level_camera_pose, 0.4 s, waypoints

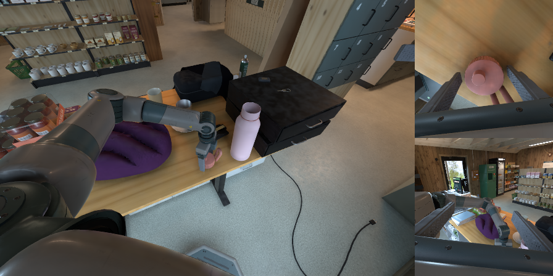R 317 97 220, -96 7 28, 29 20 94, 128. L -5 685 444, 0 100 0, 38 0 93, 101. Camera 706, 0 76 65, 100 0 0
R579524305404507528529520594128 L499671361500600500538500593101

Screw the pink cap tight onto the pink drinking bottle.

L499671361500600500538500593047
